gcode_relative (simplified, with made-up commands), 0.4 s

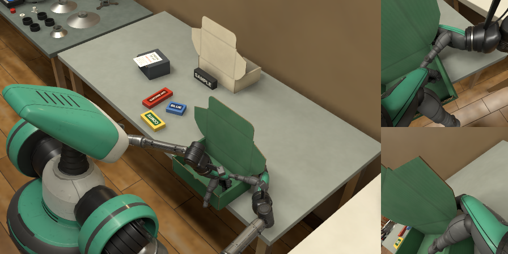R 629 -90 855, -1 99 -16, 100 1 0, 96, tips 18 -12 123, 21 105 124, 4 106 125, -13 107 121, -28 104 102. L 491 -105 815, -24 -25 -94, -97 0 25, 96, tips 15 12 123, 21 -106 124, 4 -107 125, -12 -107 122, -28 -104 102. Base. Camera -232 -795 2066, 48 56 -68, 76 -65 1

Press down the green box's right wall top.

T1 G91 G1 X-0.5 Y-0.1 Z-16.3 A0.0 B0.0 C0.0 S95.6
T1 M100 (thumb) -3.2 -0.4 0.5
T2 M100 (ring) -1.0 0.2 -0.4
